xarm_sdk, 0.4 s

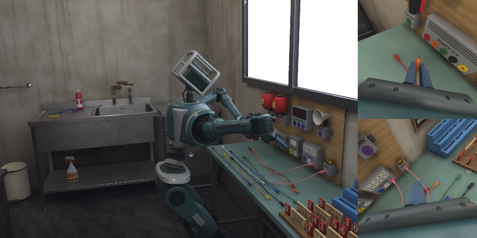R 439 -277 209, 67 -39 -63, -57 -81 -10, 0. L 512 226 108, 61 46 -65, 61 -80 0, 11. Base. Camera -355 -1703 717, 18 96 -22, 98 -19 -4
right.set_servo_cartesian([439.0, -276.9, 209.3, -170.6, -50.0, -42.2])
right.set_gripper_position(0)
left.set_servo_cartesian([511.9, 226.1, 107.8, -179.6, -49.8, 37.0])
left.set_gripper_position(88)
base.move(0.0, 0.0, 0.0)

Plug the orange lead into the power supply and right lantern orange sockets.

right.set_servo_cartesian([447.9, -279.4, 199.0, -172.3, -50.0, -45.3])
right.set_gripper_position(209)
left.set_servo_cartesian([511.9, 226.3, 107.9, -179.6, -49.7, 37.0])
left.set_gripper_position(0)
base.move(0.1, 0.1, 0.0)
